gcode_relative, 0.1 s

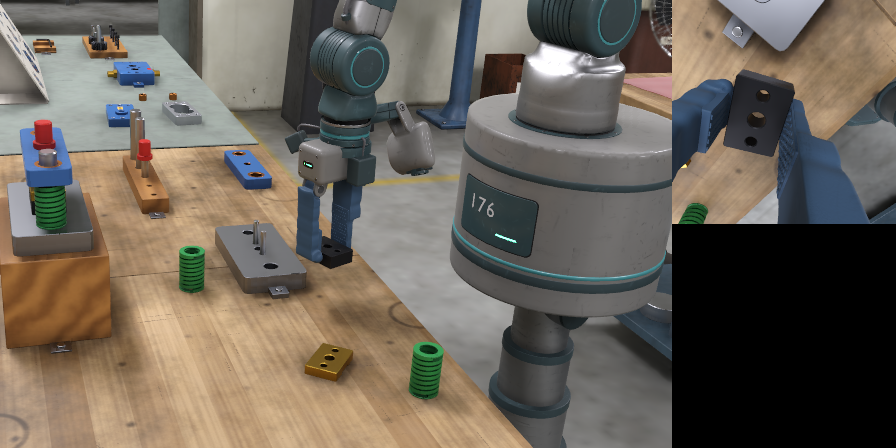R 459 -12 77, -1 1 -100, -100 -9 1, 40. Base. Camera 1160 839 561, -59 -72 -38, -79 61 7

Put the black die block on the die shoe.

G91 G1 X1.6 Y-23.1 Z6.3 A-0.3 B0.3 C-4.1 S27.0
